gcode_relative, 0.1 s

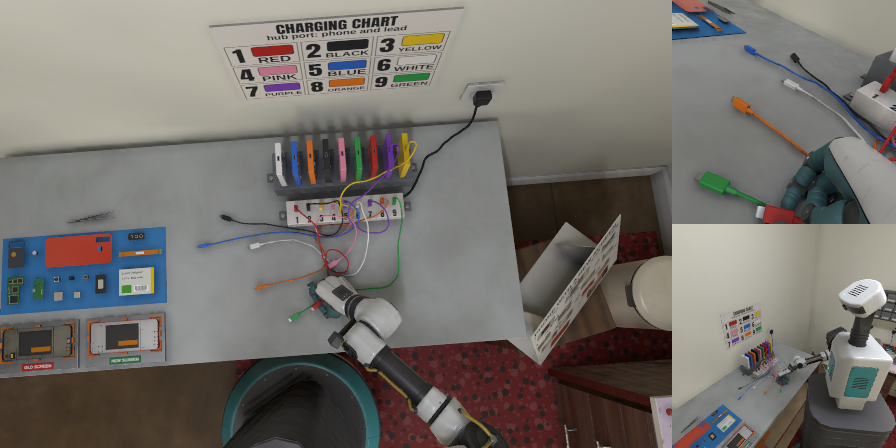R 310 -312 816, 2 42 -91, 100 1 3, 3, tips 18 33 106, 18 59 108, 7 43 71, -10 40 63, -21 39 57. Base. Camera 262 -350 2091, 14 -9 -99, -56 -83 -1

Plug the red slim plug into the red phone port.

G91 G1 X1.6 Y0.0 Z0.1 A0.0 B0.0 C0.0 S0.0
